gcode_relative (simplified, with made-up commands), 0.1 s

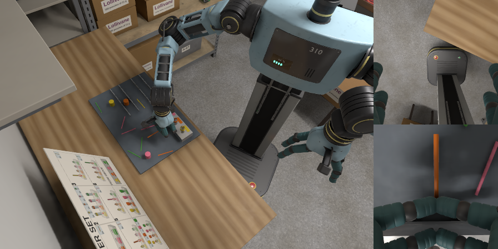R 371 -354 32, 0 0 -100, -41 -91 0, 0, tips 19 -4 108, 19 6 108, -19 6 108, -19 -6 108. L 434 126 371, 0 0 -100, 0 -100 0, 112, tips 19 66 131, 19 -66 131, -19 -66 131, -19 66 131. Base. Camera 830 -38 965, -48 -22 -85, -48 88 4

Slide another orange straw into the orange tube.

T1 G91 G1 X3.8 Y10.1 Z11.5 A0.0 B0.0 C-8.4 S0.0
T1 M100 (thumb) 0.0 0.9 -1.5
T1 M100 (index) 0.0 -1.2 -1.1
T1 M100 (middle) 0.0 -1.1 -1.1
T1 M100 (ring) 0.0 1.1 -1.1
